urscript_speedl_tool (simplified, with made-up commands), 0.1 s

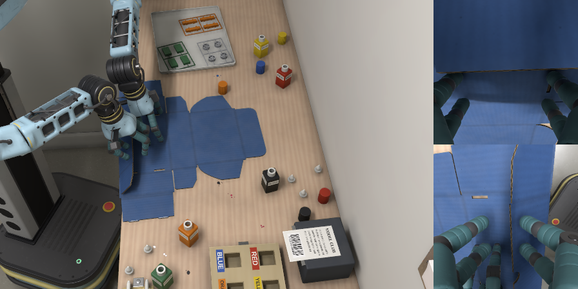R -214 1023 846, 27 96 3, -96 27 -8, 33, tips 19 -26 131, 19 23 130, -19 24 130, -19 -26 131. L -177 1061 964, 25 97 3, -9 0 100, 92, tips 19 53 131, 19 -56 131, -19 -53 131, -19 53 131. Base. Camera 1903, 0 77 64, 100 0 0

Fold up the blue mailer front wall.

right: speedl(in_tool([0.006, 0.064, -0.052, 0.19, 0.01, 0.00]), a=5)
right: rq_move(181)
right: set_thumb([0.000, 0.000, 0.000])
right: set_index([0.000, 0.014, -0.011])
right: set_middle([0.000, 0.005, 0.009])
right: set_ring([0.000, 0.000, 0.000])
left: speedl(in_tool([0.000, 0.000, 0.000, 0.00, 0.00, 0.00]), a=5)
left: rq_move(52)
left: set_thumb([0.000, 0.000, 0.000])
left: set_index([0.000, 0.000, 0.000])
left: set_middle([0.000, 0.000, 0.000])
left: set_ring([0.000, 0.000, 0.000])
set_base([0.000, 0.000, 0.00])
